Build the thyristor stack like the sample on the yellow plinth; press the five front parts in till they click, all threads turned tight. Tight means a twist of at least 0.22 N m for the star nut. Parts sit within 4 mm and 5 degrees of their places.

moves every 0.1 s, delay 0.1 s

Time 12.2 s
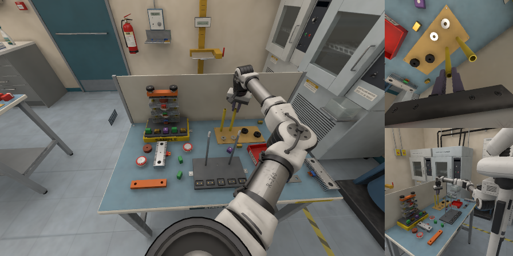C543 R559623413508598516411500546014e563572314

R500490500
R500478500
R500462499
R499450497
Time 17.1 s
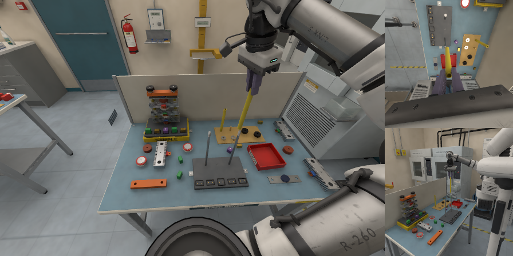C543 R546557352517598506469500595014e574534274

R500501494
R499503495499500499500
R500505498
R500506500
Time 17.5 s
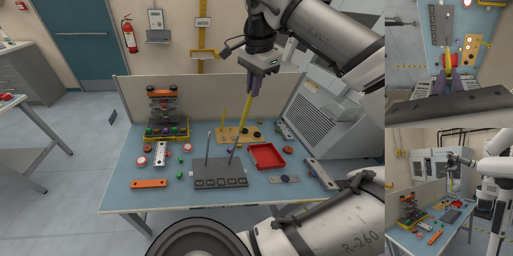C543 R546558350518598504469501595014e574534274

R500506501
R500504500
hold
hold
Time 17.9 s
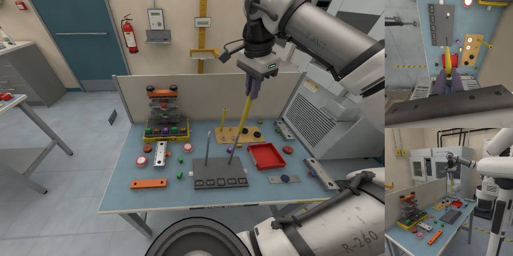C543 R546560350518598504469501595014e575535273

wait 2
R500509500
R500520500
R500532500
R500539500
